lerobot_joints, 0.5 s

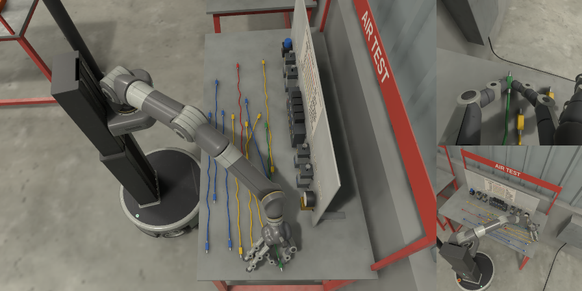R joints 51 75 5 53 128 -41 8, 518 -721 42, -4 -65 -76, -100 2 4, 6, tips 0 -16 175, 30 126 155, 0 14 177, -30 126 155. Torso joints 871. Base. Camera 342 -923 1368, 3 50 -87, 97 -21 -8
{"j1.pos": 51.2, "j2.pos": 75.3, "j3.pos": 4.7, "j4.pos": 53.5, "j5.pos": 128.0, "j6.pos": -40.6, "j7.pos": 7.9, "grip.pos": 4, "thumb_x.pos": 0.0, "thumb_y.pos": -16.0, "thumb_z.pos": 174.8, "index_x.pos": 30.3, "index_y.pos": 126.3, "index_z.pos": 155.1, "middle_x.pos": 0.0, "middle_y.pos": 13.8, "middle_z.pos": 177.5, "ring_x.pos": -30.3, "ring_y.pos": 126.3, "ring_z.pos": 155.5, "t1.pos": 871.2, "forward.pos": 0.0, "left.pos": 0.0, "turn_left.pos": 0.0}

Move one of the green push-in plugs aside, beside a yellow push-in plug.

{"j1.pos": 51.2, "j2.pos": 76.4, "j3.pos": 3.3, "j4.pos": 53.9, "j5.pos": 125.4, "j6.pos": -36.2, "j7.pos": 9.7, "grip.pos": 0, "thumb_x.pos": 0.0, "thumb_y.pos": 10.2, "thumb_z.pos": 161.5, "index_x.pos": 30.3, "index_y.pos": 126.4, "index_z.pos": 155.0, "middle_x.pos": 0.0, "middle_y.pos": -25.9, "middle_z.pos": 153.2, "ring_x.pos": -30.3, "ring_y.pos": 126.2, "ring_z.pos": 155.5, "t1.pos": 871.2, "forward.pos": 0.1, "left.pos": 0.0, "turn_left.pos": 0.0}
